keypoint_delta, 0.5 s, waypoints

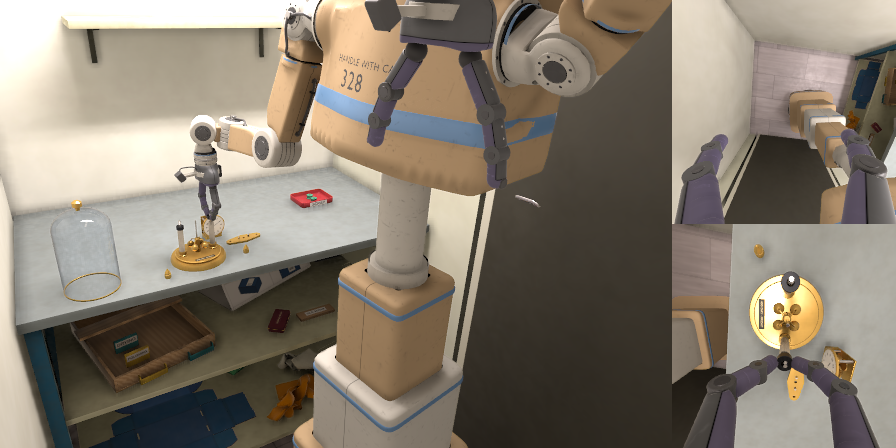R -327 579 1270, 0 100 0, -62 1 78, 14, tips 0 -15 146, 0 16 146. L 96 138 465, 0 100 0, -65 0 76, 126, tips 0 75 146, 0 -74 147. Base. Camera 1507, 2 43 90, 100 -4 0

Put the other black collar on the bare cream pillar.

R500511501492499510509499488t500512496i500482493 L500500500500500500500500500 B500500500
